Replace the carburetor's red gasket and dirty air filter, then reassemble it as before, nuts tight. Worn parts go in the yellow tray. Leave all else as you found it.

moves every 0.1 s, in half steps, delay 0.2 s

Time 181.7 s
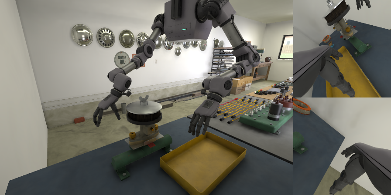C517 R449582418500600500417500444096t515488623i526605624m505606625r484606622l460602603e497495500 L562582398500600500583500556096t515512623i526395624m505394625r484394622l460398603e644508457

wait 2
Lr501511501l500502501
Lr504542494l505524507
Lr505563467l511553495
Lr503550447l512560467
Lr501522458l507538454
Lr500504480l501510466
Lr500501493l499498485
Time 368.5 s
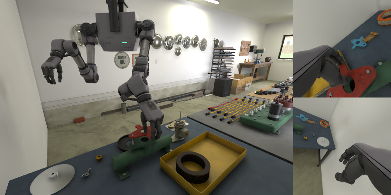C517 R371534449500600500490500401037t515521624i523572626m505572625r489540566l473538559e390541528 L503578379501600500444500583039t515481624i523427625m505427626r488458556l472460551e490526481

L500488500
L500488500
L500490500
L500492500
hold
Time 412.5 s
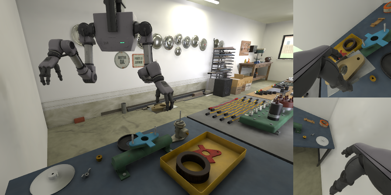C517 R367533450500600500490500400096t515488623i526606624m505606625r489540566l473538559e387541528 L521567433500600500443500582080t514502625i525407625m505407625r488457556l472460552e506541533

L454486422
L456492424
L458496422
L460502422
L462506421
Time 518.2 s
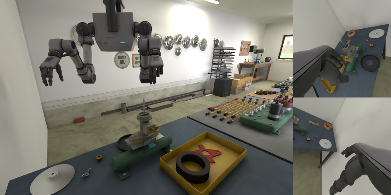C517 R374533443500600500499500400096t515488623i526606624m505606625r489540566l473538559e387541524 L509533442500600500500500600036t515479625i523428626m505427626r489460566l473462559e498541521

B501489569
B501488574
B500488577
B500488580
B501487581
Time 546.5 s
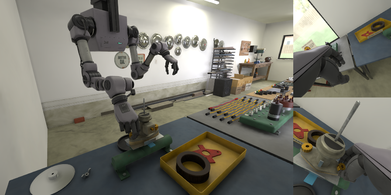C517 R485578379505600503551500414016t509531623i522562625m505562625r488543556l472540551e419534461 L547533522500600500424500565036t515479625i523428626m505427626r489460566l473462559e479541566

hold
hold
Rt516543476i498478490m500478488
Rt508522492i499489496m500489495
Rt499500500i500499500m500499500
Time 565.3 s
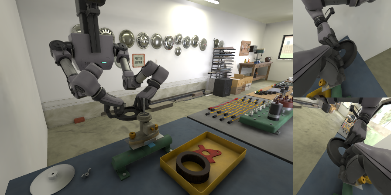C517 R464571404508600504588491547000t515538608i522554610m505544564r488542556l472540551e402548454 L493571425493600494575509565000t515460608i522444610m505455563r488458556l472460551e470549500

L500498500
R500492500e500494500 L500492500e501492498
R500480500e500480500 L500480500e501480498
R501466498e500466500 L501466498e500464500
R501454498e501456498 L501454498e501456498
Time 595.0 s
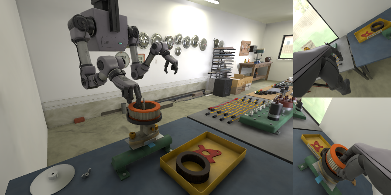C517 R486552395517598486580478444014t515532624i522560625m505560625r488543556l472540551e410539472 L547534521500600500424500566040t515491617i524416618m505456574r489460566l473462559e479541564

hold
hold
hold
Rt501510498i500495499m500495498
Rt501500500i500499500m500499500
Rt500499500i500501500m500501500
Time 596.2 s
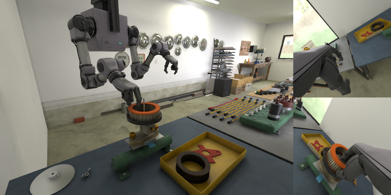C517 R486553395517598486580478444019t515529624i522562625m505563626r488543556l472540551e409539473 L547534521500600500424500566040t515491617i524416618m505456574r489460566l473462559e479541564

Rt500489500i501512500m500511500r500497507l501498506
Rt500494500r500499505l500499504
Rm500504500r500500504l500500503
Rl500500502
hold
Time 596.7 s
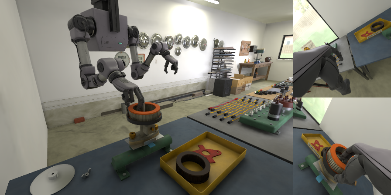C517 R486553395517598486580478444047t515515624i523578625m505577626r489540564l473538558e409539473 L547534521500600500424500566040t515491617i524416618m505456574r489460566l473462559e479541564

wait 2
R500498500
hold
R500490500
R500474500
R499458498
R497448497500502500500
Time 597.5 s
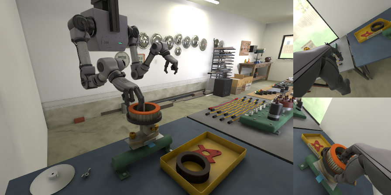C517 R486552395517598486580478444048t515515624i523578625m505578626r489540566l473538560e410539472 L547534521500600500424500566040t515491617i524416618m505456574r489460566l473462559e479541564

R479462491501502502500
R452484478504502505500
R423508466505502506500
R408522458504502505500
R401532456505502503500
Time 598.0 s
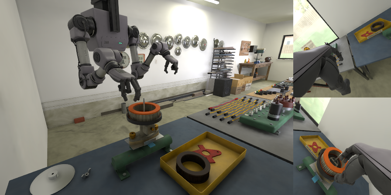C517 R481543393515598487579480442048t515515624i523578625m505578626r489540566l473538560e407538466 L547533521500600500424500566040t515491617i524416618m505456574r489460566l473462559e479541565

R403538455505504503500
R407542456504504505500
R408548458504502505500
R408552458504502505500
R414552458503502503500
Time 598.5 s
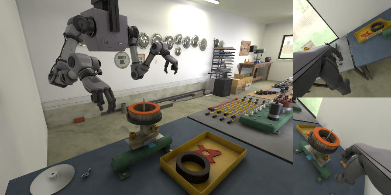C517 R454553381510599491578486439048t515515624i523578625m505578626r489540566l473538560e365525449 L547533521500600500425500566040t515491617i524416618m505456574r489460566l473462559e479541565

R415556457503502503500
R415560457504502505500
R419564459504502505500
R421570460504504505500
R426572463504504505500
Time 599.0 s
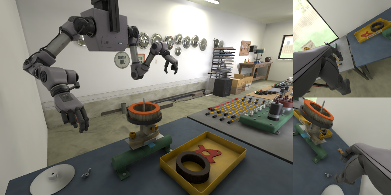C517 R433566371507600494578491438048t515515624i523578625m505578626r489540566l473538560e350513444 L547534521500600500425500566040t515491617i524416618m505456574r489460566l473462559e479541565

R432576464504502507500
R443572467504502507500
R455568473505504506500
R469560482
R484550490
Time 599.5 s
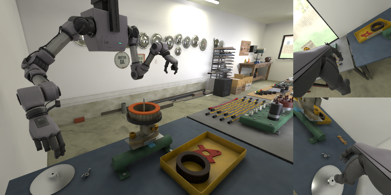C517 R414585361502600498577497436048t515515624i523578625m505578626r489540566l473538560e352513442 L547534521500600500424500566040t515491617i524416618m505456574r489460566l473462559e479541564

R493540495500500503500
R499530498
R500518500
R500508500
hold
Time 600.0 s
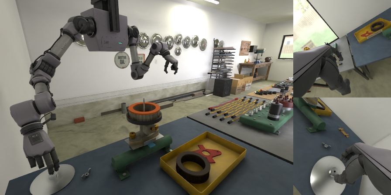C517 R409598358500600500576500435048t515515624i523578625m505578626r489540566l473538560e360519442 L547534521500600500424500566040t515491617i524416618m505456574r489460566l473462559e479541564

R500500500
hold
hold
hold
R498510501
R498522504
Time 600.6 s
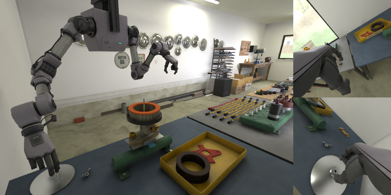C517 R409599358500600500576500435048t515515624i523578625m505578626r489540566l473538560e361519442 L547534521500600500424500566040t515491617i524416618m505456574r489460566l473462559e479541564

R500532506
R500536503
R500532500
R500526500
R500514500
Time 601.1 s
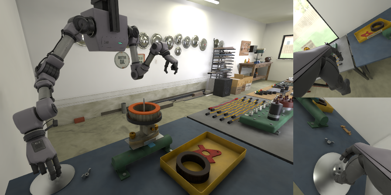C517 R409606359500600500576500435048t515515624i523578625m505578626r489540566l473538560e365522443 L547534521500600500424500566040t515491617i524416618m505456574r489460566l473462559e479541564

hold
hold
R500500500t500502500i500498500m500498500
Rt500506500i500495500m500494500
hold
Rt500505500i500495500m500494500
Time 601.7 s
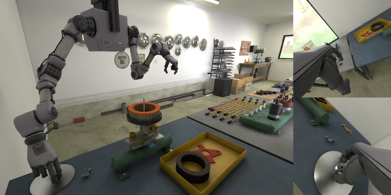C517 R409609359500600500576500435048t515516624i523578625m505578626r489540566l473538560e368523442 L547534521500600500424500566040t515491617i524416618m505456574r489460566l473462559e479541564

Rt500504500i500495500m500494500
Rt500504500i500495500m500494500
Rt500504500i500495500m500494500
Rt500504500i500495500m500494500
Rt500499500i500495500m500494500
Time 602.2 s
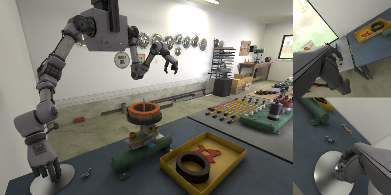C517 R409609359500600500576500435031t515523624i523570625m505568626r489540566l473538560e368523442 L547534521500600500424500566040t515491617i524416618m505456574r489460566l473462559e479541564

Ri500495500m500499499
Ri500495500
Rt500504499i500499500m500497499
Rt501512497i500497498m500493498r500500499l500500499
Rt501519495i500494497m500491497r500500497l500500497
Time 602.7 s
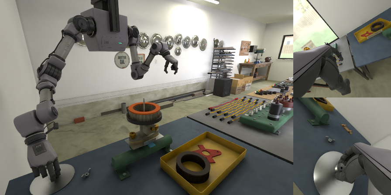C517 R409609359500600500576500435028t515522625i522564626m505565625r489540566l473538560e368523442 L547534521500600500424500566040t515491617i524416618m505456574r489460566l473462559e479541564

Rt501518496i499493498
Rr500500497
Rr500500497l500500498
Rm500491497l500500498
Rr500500497l500500498
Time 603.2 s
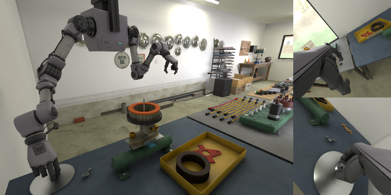C517 R409609359500600500576500435025t515524624i522563625m505563625r489540563l473538557e368523442 L547534521500600500424500566040t515491617i524416618m505456574r489460566l473462559e479541564

R500498500l500500498
R500484500r500501497l500501498
R501468502
R508450501i499492497l500501498
R522438504t502517496m500490496r500501499
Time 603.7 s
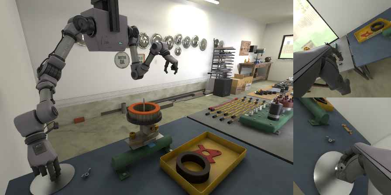C517 R409607359500600500576500435024t515524624i522563625m505564626r488541558l473538553e365522443 L547534521500600500424500566040t515491617i524416618m505456574r489460566l473462559e479541565

R539424508t502519495i499491497l500501498
R551414514t502521494m500489495r500501499
R560410514t502522494i499490497m500488495r500501499l500501499
R563410514r500501499
R564412516
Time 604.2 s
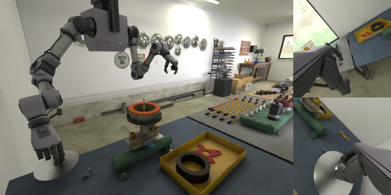C517 R416591361500600500576500435024t515524624i522563625m505563625r488542556l472539551e358518444 L547534521500600500424500566040t515491617i524416618m505456574r489460566l473462559e479541565

R565416518
R570416519
R571420518
R575420520
R575424520
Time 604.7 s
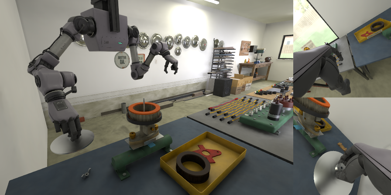C517 R433568366500600500576500435024t515524624i522563625m505563625r488543555l472540551e359517441 L547534521500600500424500566040t515491617i524416618m505456574r489460566l473462559e479541564

R578426523
R581426523
R583430526
R586434526
R590440528500500500500
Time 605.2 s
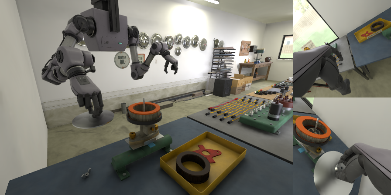C517 R453547372500600500576500435024t515524624i522563625m505563625r488543555l472540551e378525440 L547534521500600500424500566040t515491617i524416618m505456574r489460566l473462559e479541564

R589446529
R591452529
R594460532
R594472532
R584486530
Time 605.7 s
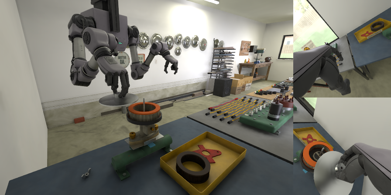C517 R477532379500600500576500435024t515524624i522563625m505563625r488543555l472540551e413528445 L547534521500600500424500566040t515491617i524416618m505456574r489460566l473462559e479541564

R569500525
R550512518
R528520511
R508520503
R499512498
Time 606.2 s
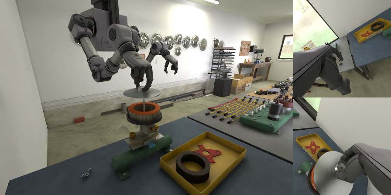C517 R497530386500600500576500435024t515524624i522563625m505563625r488543555l472540551e436524455 L547534521500600500424500566040t515491617i524416618m505456574r489460566l473462559e479541564

hold
hold
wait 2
R500500500498500501500
R500500500497500503500
R500502500
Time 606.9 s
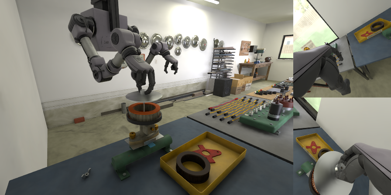C517 R498533387500600500576500435024t515524624i522563625m505563625r488543555l472540551e436525456 L547534521500600500424500566040t515491617i524416618m505456574r489460566l473462559e479541564

R500502500
R500504500
R500508500
R500510500m500487494
R500510500
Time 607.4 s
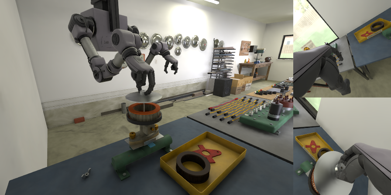C517 R498534387499600498576500435024t515524624i522563625m505563625r488543555l472540551e436525457 L547534521500600500424500566040t515491617i524416618m505456574r489460566l473462559e479541564

R502510499
R502510499
R500498500
hold
hold
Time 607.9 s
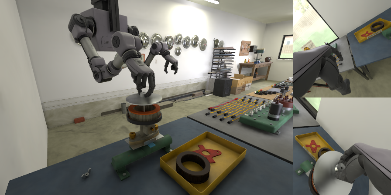C517 R498536387499600499576500435024t515524624i522562625m505562625r488543555l472540551e436526457 L547534521500600500424500566040t515491617i524416618m505456574r489460566l473462559e479541565

hold
hold
hold
hold
R500500497
R500502497
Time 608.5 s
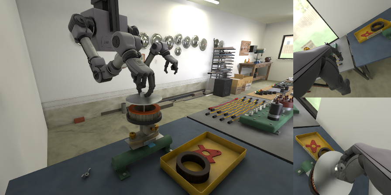C517 R498536387499600499576500435024t515524624i522562625m505562625r488543555l472540551e436526457 L547534521500600500424500566040t515491617i524416618m505456574r489460566l473462559e479541564

R500504497
R502504499
R500504500i499492498m500489495
hold
R500502497
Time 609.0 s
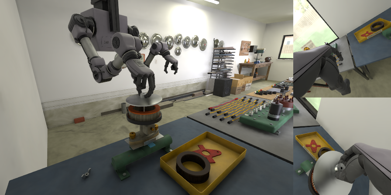C517 R498536387499600499576500435024t515524624i522562625m505562625r488543555l472540551e436526457 L547534521500600500424500566040t515491617i524416618m505456574r489460566l473462559e479541564

R500504497
hold
R500502497
R500502497
R499504498
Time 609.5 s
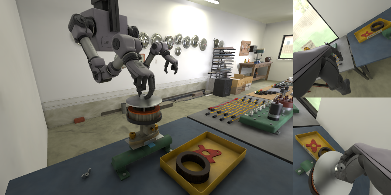C517 R498538387499600499576500435024t515524624i522562625m505562625r488543555l472540551e435526458 L547534521500600500424500566040t515491617i524416618m505456574r489460566l473462559e479541564

R500502497497500500500
R500504497
hold
R499502498
R500498500500500500500
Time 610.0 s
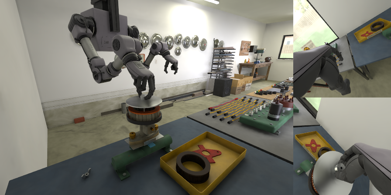C517 R498538387499600498576499435024t516523624i522562625m505562625r488543555l472540550e435527458 L547534521500600500424500566040t515491617i524416618m505456574r489460566l473462559e479541564

R500500500t500523494
R499502498
R499504498
R500504500
R500504500
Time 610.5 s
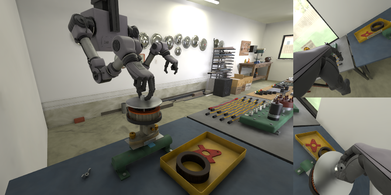C517 R498539387499600498576500435024t515524624i522562625m505562625r488543555l472540551e435527459 L547534521500600500424500566040t515491617i524416618m505456574r489460566l473462559e479541564

hold
R500502500
R500504500
R500504500
R500502500
